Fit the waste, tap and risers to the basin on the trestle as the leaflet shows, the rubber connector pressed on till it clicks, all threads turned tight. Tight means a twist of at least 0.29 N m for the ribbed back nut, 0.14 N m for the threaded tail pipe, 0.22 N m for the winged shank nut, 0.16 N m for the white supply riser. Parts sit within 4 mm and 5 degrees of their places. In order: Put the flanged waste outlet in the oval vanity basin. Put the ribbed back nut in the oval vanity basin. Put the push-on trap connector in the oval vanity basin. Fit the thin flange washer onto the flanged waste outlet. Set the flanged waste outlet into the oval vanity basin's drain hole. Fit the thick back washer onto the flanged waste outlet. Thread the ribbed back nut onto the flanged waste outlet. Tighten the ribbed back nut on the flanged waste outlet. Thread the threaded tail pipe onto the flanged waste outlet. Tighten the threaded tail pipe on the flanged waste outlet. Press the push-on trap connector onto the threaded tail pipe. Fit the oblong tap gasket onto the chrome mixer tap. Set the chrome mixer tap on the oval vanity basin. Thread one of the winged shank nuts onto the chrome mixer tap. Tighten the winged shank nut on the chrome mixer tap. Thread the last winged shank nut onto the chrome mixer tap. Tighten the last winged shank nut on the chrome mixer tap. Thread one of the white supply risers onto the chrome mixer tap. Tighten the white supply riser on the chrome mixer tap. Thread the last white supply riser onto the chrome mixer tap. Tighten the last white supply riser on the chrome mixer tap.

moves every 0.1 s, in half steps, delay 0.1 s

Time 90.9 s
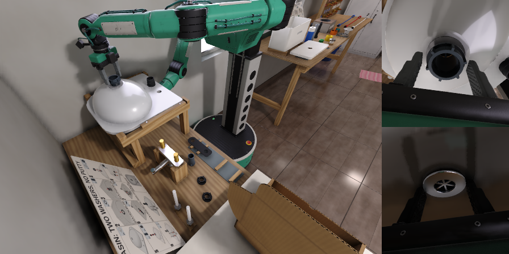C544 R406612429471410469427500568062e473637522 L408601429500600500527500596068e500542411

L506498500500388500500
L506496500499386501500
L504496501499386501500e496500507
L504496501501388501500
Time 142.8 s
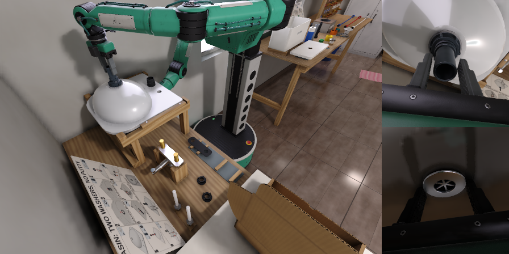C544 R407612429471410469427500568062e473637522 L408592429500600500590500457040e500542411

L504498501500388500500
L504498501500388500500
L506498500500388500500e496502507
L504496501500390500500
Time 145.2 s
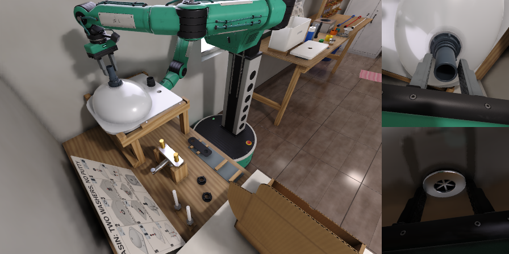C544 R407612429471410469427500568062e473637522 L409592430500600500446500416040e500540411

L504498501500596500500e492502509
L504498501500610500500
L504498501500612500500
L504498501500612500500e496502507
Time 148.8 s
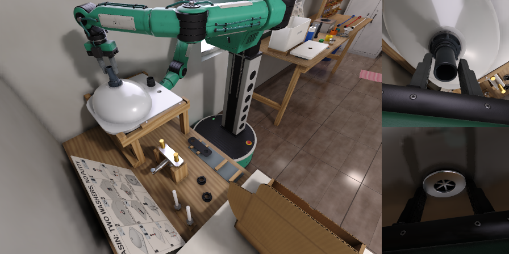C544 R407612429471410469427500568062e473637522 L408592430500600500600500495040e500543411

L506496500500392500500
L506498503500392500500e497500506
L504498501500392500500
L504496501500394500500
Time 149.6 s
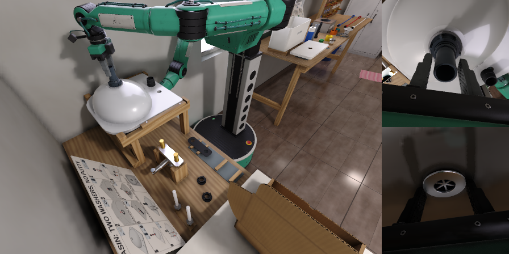C544 R407612429471410469427500568062e473637522 L408592430500600500496500600040e500541411

L504498501500394500500e496502507
L504496501499394501500
L506496503499392501500e500498503
L506498503501392501500
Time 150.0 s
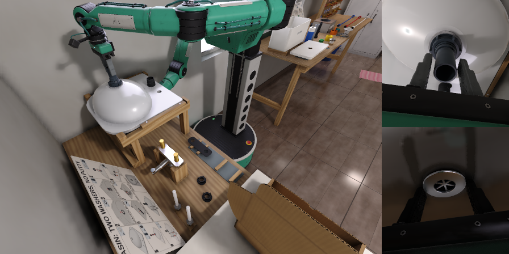C544 R407612429471410469427500568062e473637522 L408592429500600499424500565040e500541411

L503496500501394501500
L504498498500394500500e496500507
L504498501500400500500
L504496501500438500500
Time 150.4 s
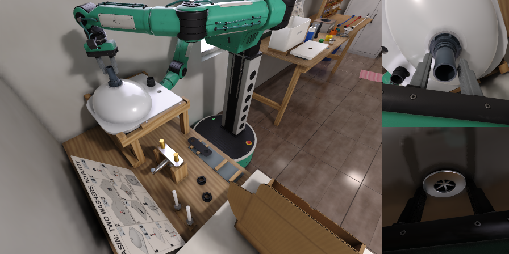C544 R407612429471410469427500568062e473637522 L408592429500600500401500487040e500541411

L506498503500480500500
hold
hold
L504496501500546500480
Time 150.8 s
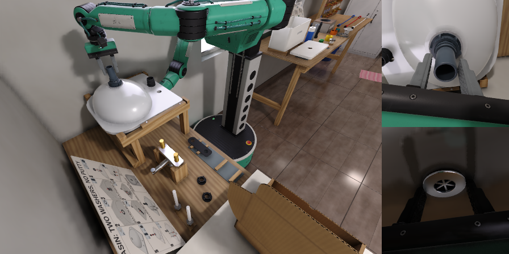C544 R407612429471410469427500568062e473637522 L408592430500600500408500460040e500541411

L504496501500592500500e500502506
L504498501500606500500
L504498501500606500500
L504498501500608500500e496504507
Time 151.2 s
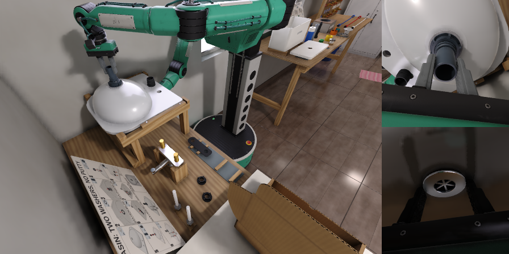C544 R406612429471410469427500568062e473636522 L408592430500600500401500514030e500541411

L504498501500608500500
L504498501500606500500
L504498501500606500500e497504506
L504498501500606500500
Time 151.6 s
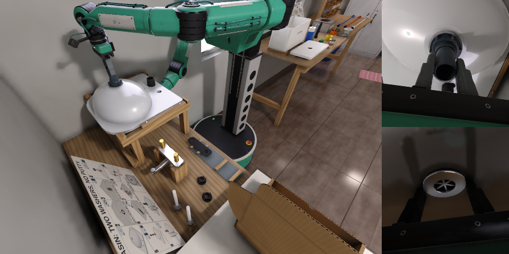C544 R407612429471410469427500568062e473637522 L408592429500600500444500583030e500542411

L504498501500606500500e497502506
L504498501500606500500
L504498501500606500500
L504498501500606500500e496500507
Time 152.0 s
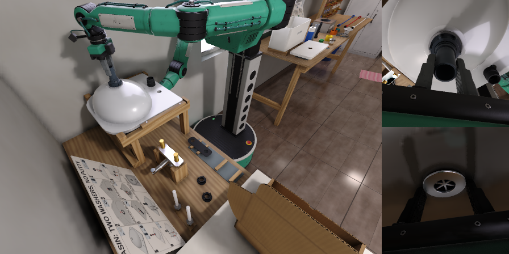C544 R406612429471410469427500568062e473636522 L408592429500600500522500597030e500542411

L504498501500606500500
L504498501500606500500
L504498501500608500500
L504498501500608500500e496500507
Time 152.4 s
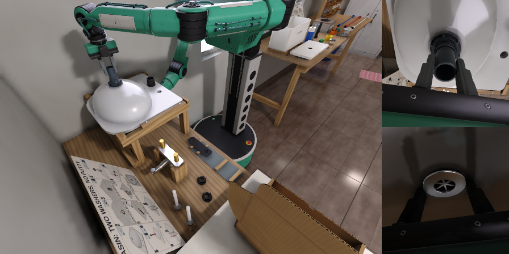C544 R407612429471410469427500568062e473637522 L408592430500600500586500550030e500542411

L504498501500606500500
L504498501500606500500
L506498500500606500500
L506498500500606500500e493500507
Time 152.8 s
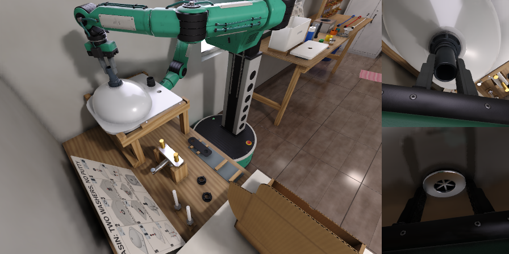C544 R407612429471410469427500568062e473637522 L408593430500600500596500471030e500543411

L504498501500608500500
L506498503500610500500
L506498503499602501500e496500504
L504498501499564501500
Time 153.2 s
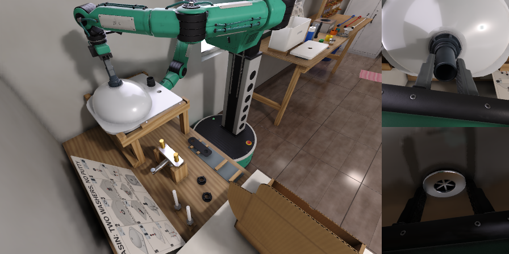C544 R406612429471410469427500568062e473637522 L408593429500600500544500410030e500543411

L504498501
hold
hold
R503490500499500501514 L504498501500502500532
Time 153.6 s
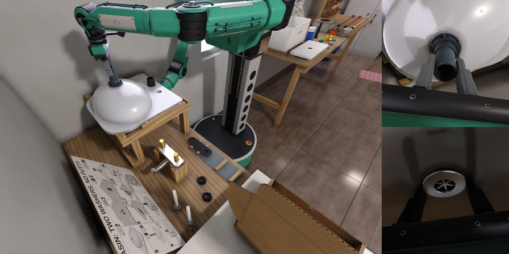C544 R406612429471410469427500568062e473637522 L408593429500600500518500402030e500542411

hold
hold
hold
R503500500500500500500 L506476500
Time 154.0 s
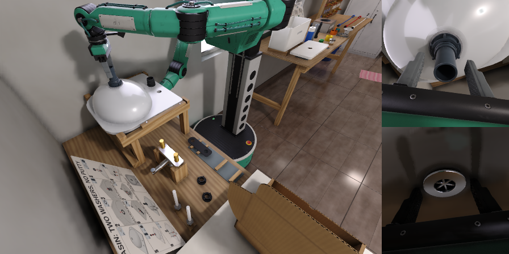C544 R407612429471409469427500568074e473637522 L408593430500600500518500402062e500542411

R503524500501500499500 L506442500
R506552503508500494500 L520444513500482500500
R510570507516500485500 L544484535500450500500
R513568509523500478500 L560526547500428500500e526510456
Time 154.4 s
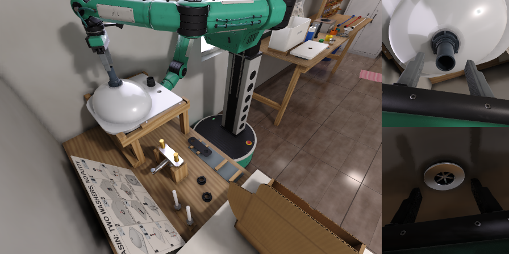C544 R407617429470410467427500568076e473637521 L410584431500600500523500403062e501538410

R516556515527500476500 L566554552500422500500
R518546519527500476500 L562566560500418500500
R519538520527500476500 L551568569501414499500
R519534520526500475500 L544560576501412499500
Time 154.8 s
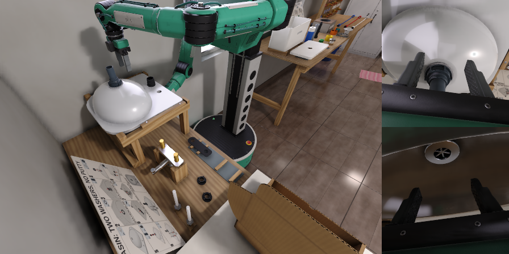C544 R410631432455425452427500568076e483644534 L423594442499600499573500432062e507543401

R521534522526500475500 L541550576501410499500e493526507
R521532522527500476500 L544544573503410500500
R521532522527500476500 L548542566500412500500
R521534522524500476500 L543540553500424500500
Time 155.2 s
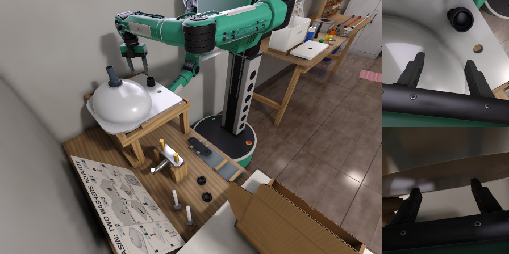C544 R414639436443447438427500568076e496648547 L432607459500600500600500494062e506550402

R524534522524502476500 L533542541500444500500
R534530531525502479500 L522534523500466500500
R553522549518500484500 L512516511501486499500
R568512562511500491500
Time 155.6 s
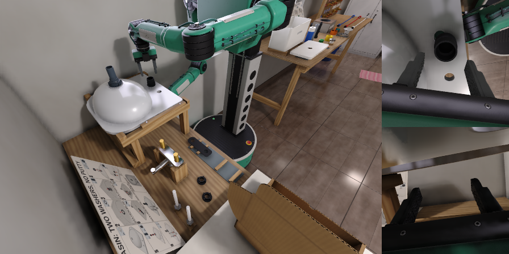C544 R419646441435471430427500568076e510648555 L439616468500600499593501537062e505556403

R575504566504500496500 L503496500500500500500
R578500569501500499500 Le500494500
R578500569501500499500 L501498499
R579500567
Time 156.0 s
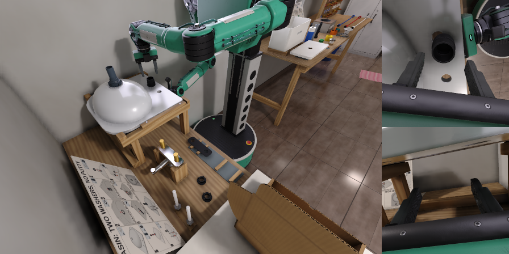C544 R433649454434478429427500568076e526645570 L440616468500600500592500539062e505555403

R579500567500500500500
R578498569501500499500
R578500569
R576502565503500500500
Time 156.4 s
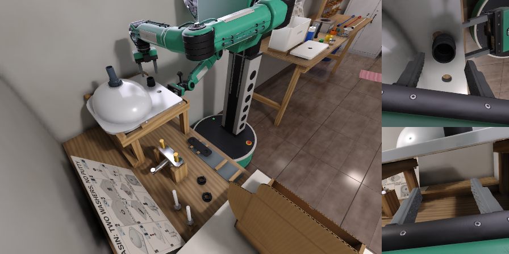C544 R450649469433480428427500568076e540636586 L439616468500600500592500539062e505555403

R572500561503502500500
R568500557501502499500e543456551
R566502555503502497500e540454548
R566502555503504497500e541450541
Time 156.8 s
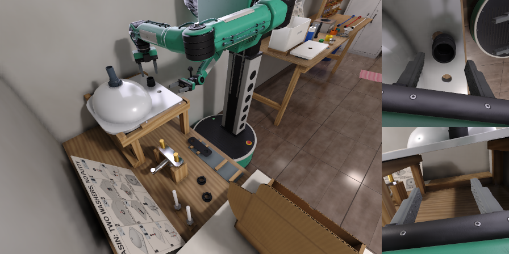C544 R468650486432483428427500569076e551625599 L439616468500600500592500539062e505555403

R567500554503504497500e540446537
R551500542e527458527
R523500519
hold
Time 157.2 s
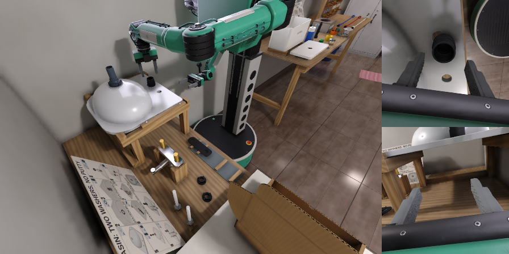C544 R481651497430486430429500570076e560614608 L440616468500600500592500538062e505556403

hold
hold
hold
hold
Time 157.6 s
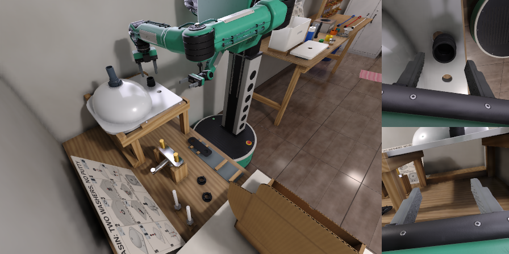C544 R482651497430486430429500570076e560613608 L439616468500600500592500539062e505556403

R503500500
hold
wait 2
L500510503
L497524503
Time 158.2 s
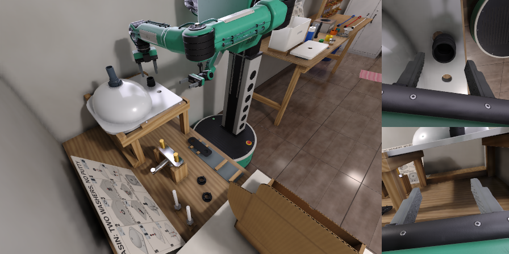C544 R482651497430486430429500570076e560614608 L439616468500600500592500538062e505556403

L497530503
L500530503
L503528500
L503522500e500504500
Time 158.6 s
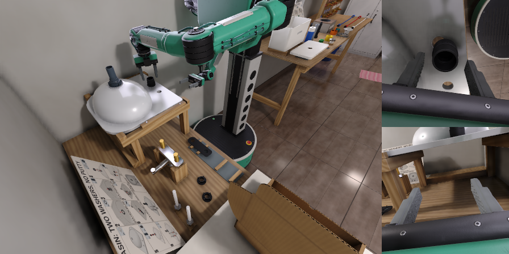C544 R482651497430486430429500570076e560614608 L438623469500600500592500538062e505559405

hold
hold
L503498500
hold
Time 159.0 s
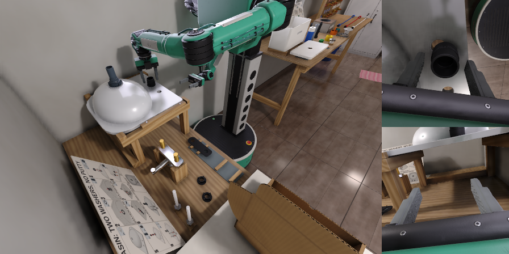C544 R482651497430486430429500570076e560614608 L438626469500600500592500538062e505560405

hold
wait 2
L500498500
hold
hold
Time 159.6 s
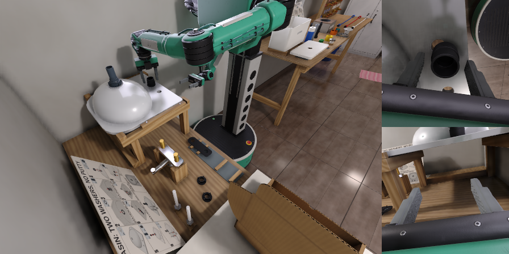C544 R482651497430486430429500570076e560614608 L438626468500600500592500539062e505560405

hold
L503498500500500500468
hold
hold
hold
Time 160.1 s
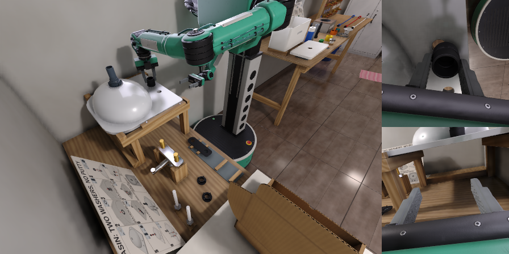C544 R482651497430486430429500570076e560614608 L438626468500600500592500539037e505560405

hold
hold
L500480494
L497448486501500501500
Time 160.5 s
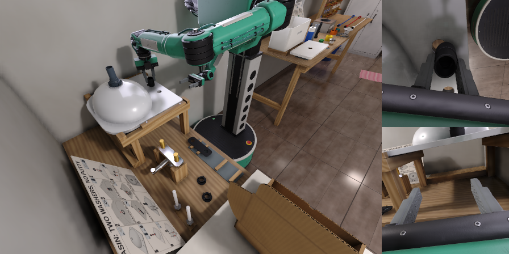C544 R482651497430486430429500570076e560614608 L438626468500600500592500538032e505560405

L492422471503502503500
L487412452503504503500
L488408442504504501500
L496406445506502503500e527454468
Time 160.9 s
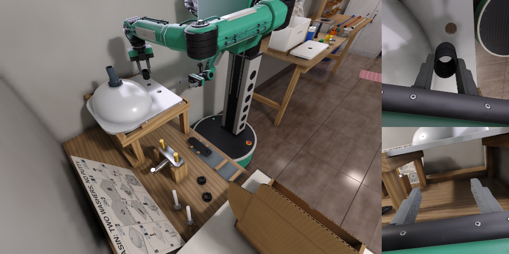C544 R482651497430486430429500570076e560614608 L436608460499600502593500537032e507553401

L488410448e516456479
L464418448e500456503
L440428450499498499500
L430430452497498497500
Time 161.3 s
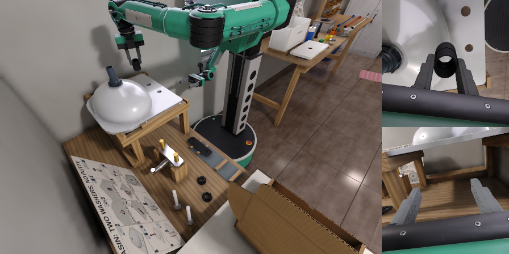C544 R482651497430486430429500570076e560613608 L430590448498600504593500536032e510543397

L429432451496498499500
L429442451494498500500
L436458455494498500500e465468565
L447480463494498500500
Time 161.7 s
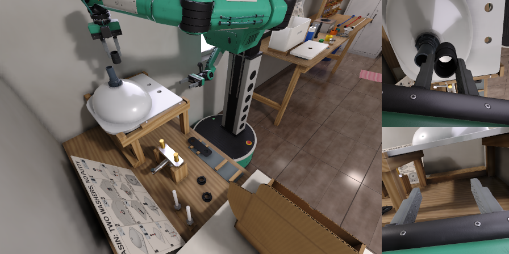C544 R482651497430486430429500570076e560614608 L413576437500600502593499538032e503536408

L465496476
hold
L500500497
hold
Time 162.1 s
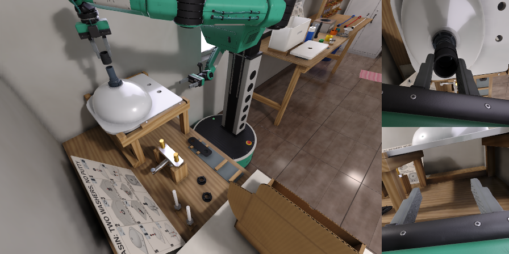C544 R482651497430486430429500570076e560614608 L407575433500600500592500538033e498533418

hold
L509506490
L513514480
L512516481
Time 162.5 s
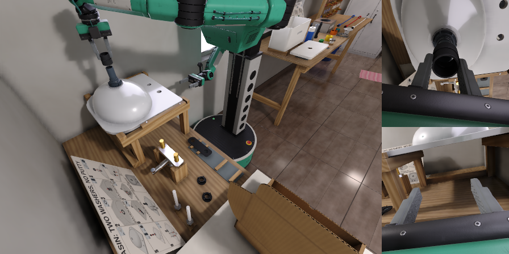C544 R482651497430486430429500570076e560614608 L408576431500600500592500538037e499533416

L507516493500500500504
L504514498
L501512501
L503506500
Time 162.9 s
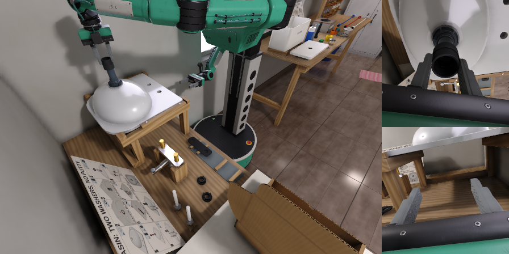C544 R482651497430486430429500570076e560614608 L408580429500600500592500538038e500536413

hold
hold
hold
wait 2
L503506500
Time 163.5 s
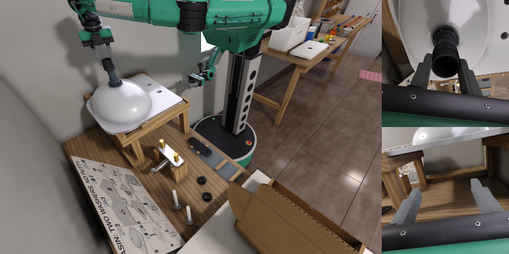C544 R482651497430486430429500570076e560614608 L409581429500600500592500538039e500536413

L504514501
L504516501
L503514500
L503520500
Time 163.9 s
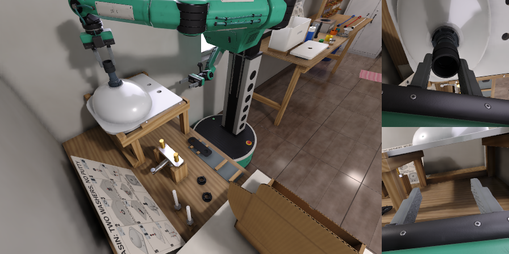C544 R482651497430486430429500570076e560614608 L409583429500600500592500538039e500538413

L501526501
L501528501
L503526500
hold
hold
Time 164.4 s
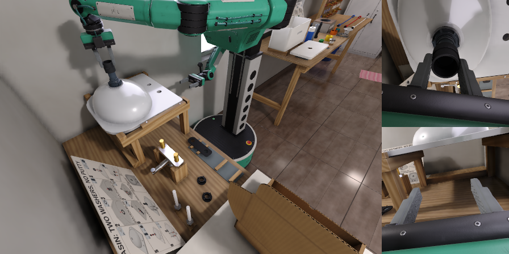C544 R482651497430486430429500570076e560614608 L409583429499600500592501539039e500538413

L503518500
L503508500
L503500500
L503492500
hold
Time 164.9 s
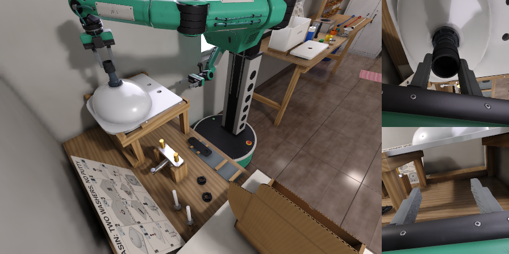C544 R482651497430486430429500570076e560614608 L408583429500600500592500539039e500538413

L504492501500500500500
hold
hold
L504492501500500500527
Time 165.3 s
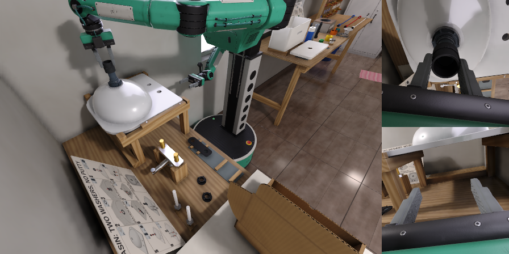C544 R482651497430486430429500570076e560614608 L408583429500600500592500539039e500538412

hold
R503500500
hold
L507484498
